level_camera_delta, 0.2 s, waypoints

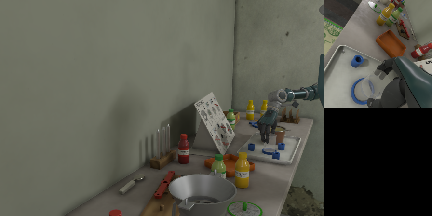R 525 468 1515, 1 100 0, -69 1 -72, 52, tips 14 13 124, 24 81 125, 6 79 125, -10 43 57, -22 41 52. Base. Camera 540, 0 20 98, 100 1 0

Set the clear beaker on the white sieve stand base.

R501493499500500500504t500498500i500502499m500503500r500500500l500500500 B500500500
